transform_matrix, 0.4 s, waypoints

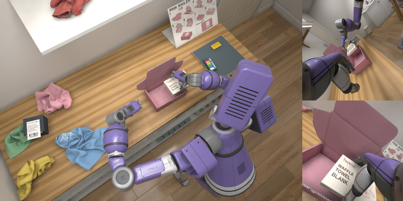R 476 -87 940, 1 0 -100, 100 -4 1, 96, tips 15 -14 122, 21 108 122, 4 107 125, -13 107 122. L 455 251 998, 27 -14 -95, -5 99 -16, 41, tips 15 -19 124, 21 -75 126, 4 -75 125, -13 -76 121. Base. Camera 31 455 2212, 32 -24 -92, -57 -82 2
right matrix: 0.035 0.999 0.005 0.476 0.999 -0.035 0.001 -0.087 0.002 0.005 -1.000 0.940; gripper: 0.096; thumb: 0.015 -0.014 0.122; index: 0.021 0.108 0.122; middle: 0.004 0.107 0.125; ring: -0.013 0.107 0.122
left matrix: -0.963 -0.051 0.266 0.455 -0.090 0.986 -0.137 0.251 -0.255 -0.156 -0.954 0.998; gripper: 0.041; thumb: 0.015 -0.019 0.124; index: 0.021 -0.075 0.126; middle: 0.004 -0.075 0.125; ring: -0.013 -0.076 0.121
base: 0.000 0.000 0.000

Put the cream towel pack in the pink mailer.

right matrix: 0.041 0.999 0.005 0.491 0.999 -0.041 0.003 -0.006 0.003 0.005 -1.000 0.928; gripper: 0.091; thumb: 0.013 -0.007 0.123; index: 0.021 0.102 0.125; middle: 0.004 0.102 0.125; ring: -0.013 0.103 0.123
left matrix: -0.963 -0.051 0.266 0.455 -0.090 0.986 -0.138 0.251 -0.255 -0.157 -0.954 0.997; thumb: 0.015 -0.019 0.125; index: 0.021 -0.076 0.126
